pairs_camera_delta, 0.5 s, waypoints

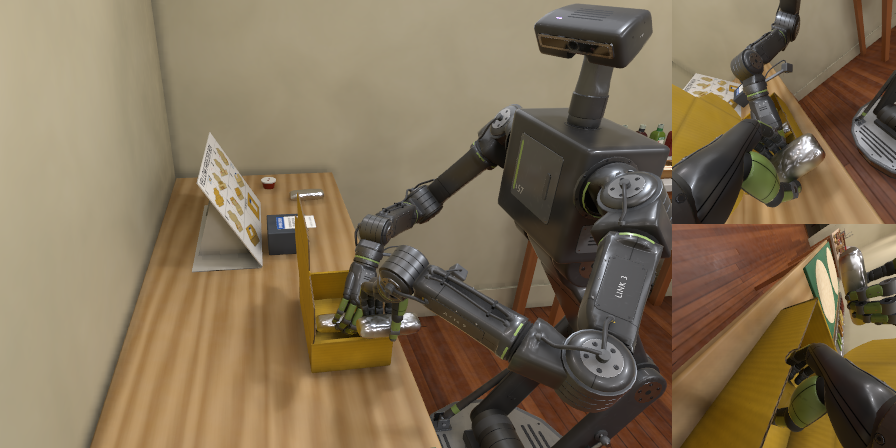R 27 225 1161, -47 76 46, 11 56 -82, 48, tips 14 12 124, 21 74 126, 4 76 125, -13 74 121, -27 73 110. L 104 196 983, -3 88 47, 15 47 -87, 43, tips 16 -14 124, 21 -73 125, 4 -72 125, -13 -73 121, -27 -69 109. Base. Camera 1565, 2 -88 -47

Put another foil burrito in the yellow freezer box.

R: position x=+1 y=-43 z=-21 rotation rx=-0.1 ry=+0.0 rz=+0.0 grip=+14 thumb thumb_x=+1 thumb_y=-4 thumb_z=+0 index index_x=+0 index_y=+12 index_z=-1 middle middle_x=+0 middle_y=+9 middle_z=+0 ring ring_x=+0 ring_y=+11 ring_z=+0 little little_x=+0 little_y=+15 little_z=-1 | L: position x=+0 y=-1 z=+0 grip=-15 thumb thumb_x=-1 thumb_y=-6 thumb_z=-1 index index_x=+0 index_y=+3 index_z=-1 middle middle_x=+0 middle_y=+3 middle_z=-1 ring ring_x=+0 ring_y=+0 ring_z=+0 little little_x=+0 little_y=+0 little_z=+0 | base forward=+0 left=+0 turn_left=+0.0
